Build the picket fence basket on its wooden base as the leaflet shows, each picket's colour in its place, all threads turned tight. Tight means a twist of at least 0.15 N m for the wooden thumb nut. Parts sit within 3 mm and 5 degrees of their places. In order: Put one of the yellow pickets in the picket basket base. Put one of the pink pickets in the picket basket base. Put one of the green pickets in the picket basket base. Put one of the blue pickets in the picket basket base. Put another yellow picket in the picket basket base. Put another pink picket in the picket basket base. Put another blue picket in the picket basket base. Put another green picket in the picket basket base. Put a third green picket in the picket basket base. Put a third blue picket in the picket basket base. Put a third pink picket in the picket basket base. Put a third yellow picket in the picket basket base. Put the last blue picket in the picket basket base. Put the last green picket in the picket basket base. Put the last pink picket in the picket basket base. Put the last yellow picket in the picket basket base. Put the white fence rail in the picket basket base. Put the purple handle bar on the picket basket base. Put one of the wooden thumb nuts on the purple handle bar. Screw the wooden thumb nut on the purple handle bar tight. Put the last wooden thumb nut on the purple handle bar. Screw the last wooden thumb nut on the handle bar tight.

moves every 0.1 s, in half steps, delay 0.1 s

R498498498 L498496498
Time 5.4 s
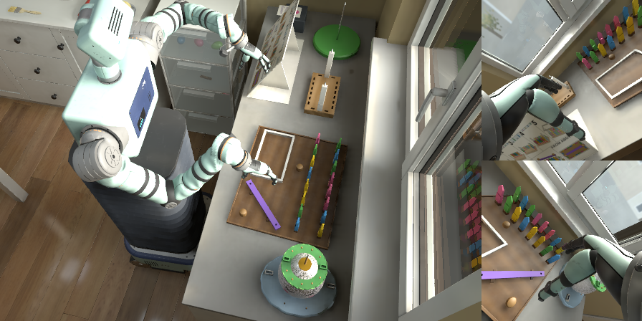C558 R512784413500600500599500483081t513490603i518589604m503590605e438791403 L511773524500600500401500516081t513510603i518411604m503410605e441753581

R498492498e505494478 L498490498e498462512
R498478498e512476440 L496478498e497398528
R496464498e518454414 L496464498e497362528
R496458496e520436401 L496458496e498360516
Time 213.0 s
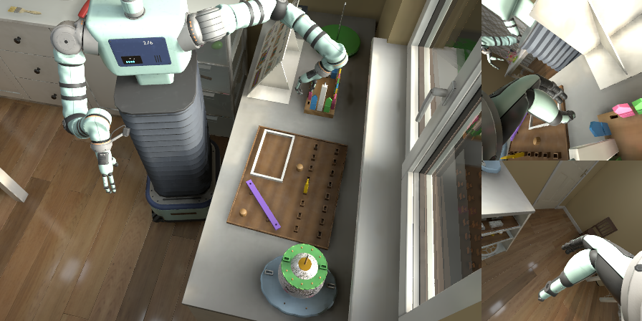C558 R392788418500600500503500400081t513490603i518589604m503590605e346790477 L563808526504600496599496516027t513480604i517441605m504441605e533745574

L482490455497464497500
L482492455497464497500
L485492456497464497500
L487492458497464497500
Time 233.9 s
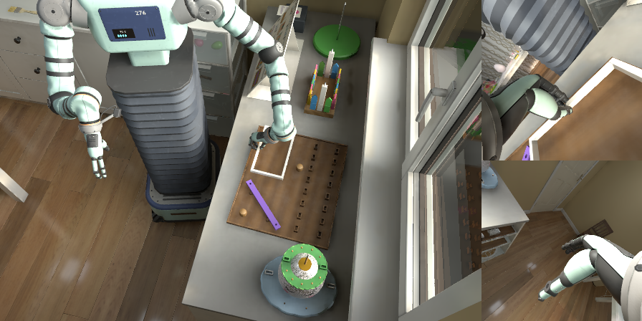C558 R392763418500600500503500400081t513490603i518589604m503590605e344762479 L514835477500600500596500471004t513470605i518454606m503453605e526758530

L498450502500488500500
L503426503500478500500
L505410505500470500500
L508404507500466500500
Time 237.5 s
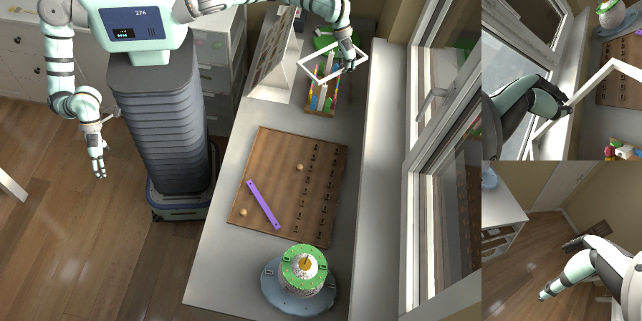C558 R392763418500600500503500400081t513490603i518589604m503590605e344762479 L589759508501600500448501585004t513470605i518454606m503454605e528727580

L529526561502462500500
L528530566500464500500
L525532568500464500500
L523536571502462500500
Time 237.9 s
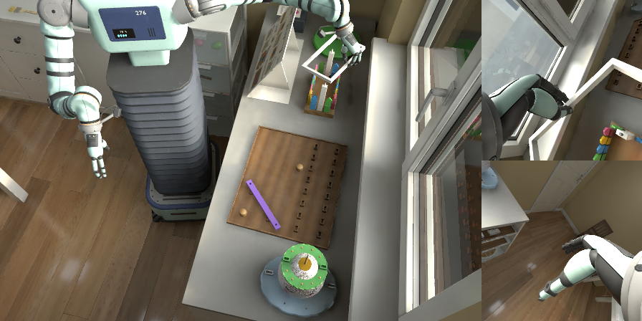C558 R392763418500600500503500400081t513490603i518589604m503590605e344762479 L597766522500600500425500567004t513470605i518454606m503454605e523731583

L520542574502462500500
L515548572500466500500
L512550565500470500500
L508548549502474500500
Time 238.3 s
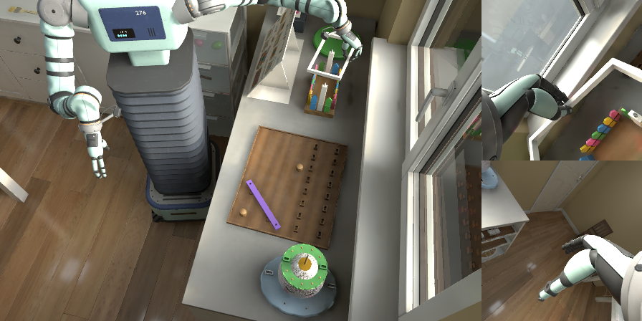C558 R392763418500600500503500400081t513490603i518589604m503590605e344762479 L602778540500600500409500541004t513470605i518454606m503454605e518735586

L503546534502478500500
L500542518502486500500
L499532506502492500500
L498518500e496518489
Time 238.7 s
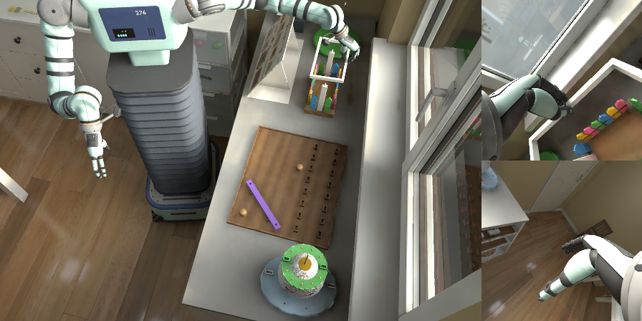C558 R392763418500600500503500400081t513490603i518589604m503590605e344762479 L604788547499600500404499527004t513470605i518454606m503454605e515741585

Lt503481493m500505498
hold
hold
hold
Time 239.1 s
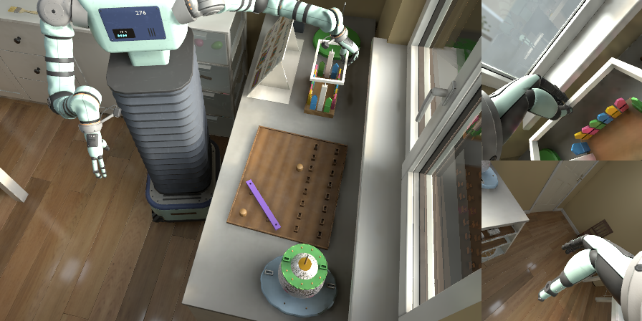C558 R392763418500600500503500400081t513490603i518589604m503590605e344762479 L604790547499600501403499526004t513470605i518454606m503453605e514743583

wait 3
L493504497499502496500
L491516496499502494500
L491528498499502496500
L496536499
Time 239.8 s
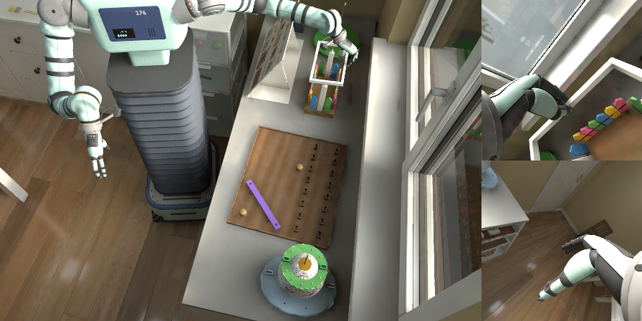C558 R392763418500600500503500400081t513490603i518589604m503590605e344762479 L603792546502600500404502527004t513470605i518454606m503453605e513745583

L498538500
L498540500
L498540500
L498538500
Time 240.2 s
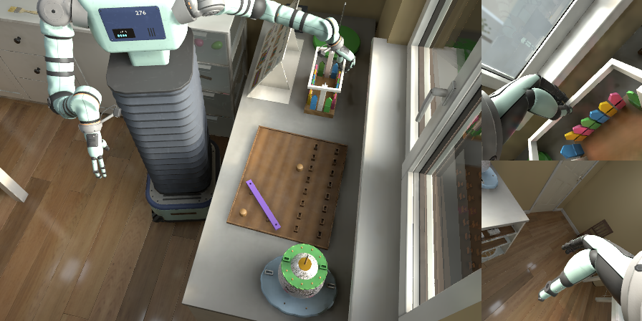C558 R392763418500600500503500400081t513490603i518589604m503590605e344762479 L603801546502600500404502528004t513470605i518454606m503453605e512748580

L498534498
L498528498
L498516500
hold
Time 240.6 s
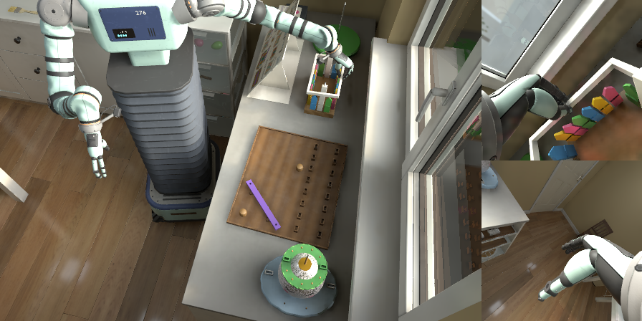C558 R392763418500600500503500400081t513490603i518589604m503590605e344762479 L603810546502600500404502528004t513470605i518454606m503453605e512751577

hold
hold
hold
L498498500
L498502500
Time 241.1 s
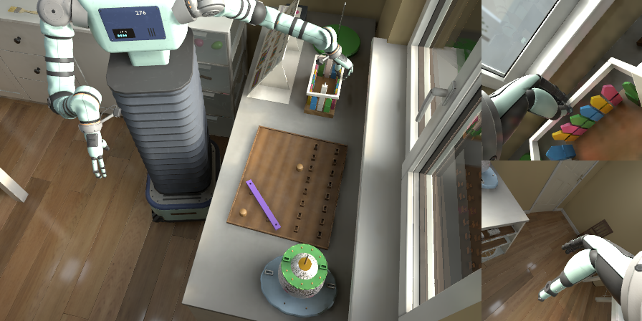C558 R392763418500600500503500400081t513490603i518589604m503590605e344762479 L603811546502600500404502528004t513470605i518454606m503453605e512752577

L498506500
L498506500
L498506500
L498508500
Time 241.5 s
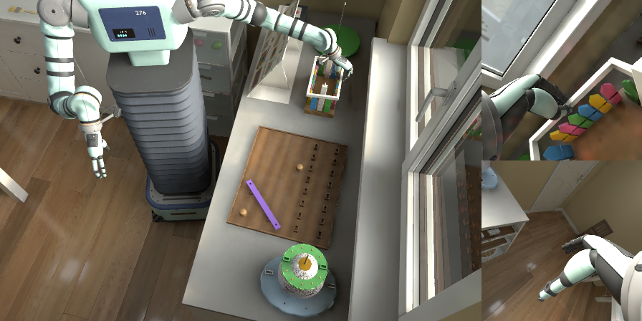C558 R392763418500600500503500400081t513490603i518589604m503590605e344762479 L603813546502600500404502528004t513470605i518454606m503453605e512752576

L498508500
L498506500
L498506500
L498508498
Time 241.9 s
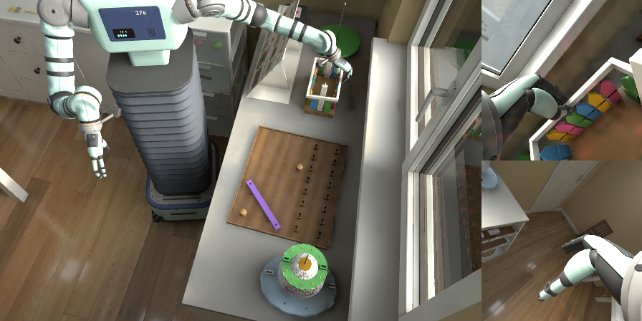C558 R392763418500600500503500400081t513490603i518589604m503590605e344762479 L603815546502600500404502528004t513470605i518454606m503453605e512753575

L498508498
L498506500
L498506500
L498504500t501482493
